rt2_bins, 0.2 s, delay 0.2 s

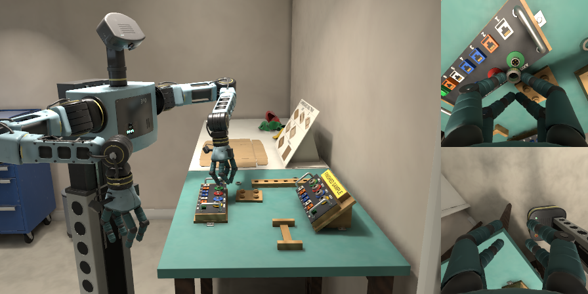R 364 -390 111, 0 0 -100, -99 11 0, 38, tips 18 -27 131, 19 27 131, -19 26 131, -19 -26 131. L 384 152 78, 11 -2 -99, 27 96 0, 21, tips 19 17 131, 19 -20 131, -19 -5 130, -19 9 130. Base. Camera 951 -1045 561, -42 87 -26, 90 43 -3

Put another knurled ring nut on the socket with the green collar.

0 128 128 128 128 128 128 169 128 128 128 128 128 128 128 128 128 128 128 128 128 129 128 128 128 128 242 128 128 128 128 128 128 128 128 128 128 128 128 128 128 128
